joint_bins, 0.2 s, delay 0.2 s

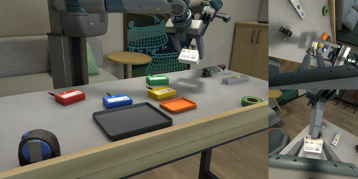R joints 89 42 -90 61 127 -73 110, 761 -254 912, 6 65 -76, 99 -11 -1, 79. L joints 82 -10 -57 29 100 -76 -130, 759 -221 938, -11 -75 -65, 36 -64 68, 22. Torso joints 607. Camera 992 -1201 1095, -43 84 -34, 89 46 0

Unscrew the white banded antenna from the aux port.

128 128 128 128 128 128 128 130 131 129 117 125 140 130 105 0 128
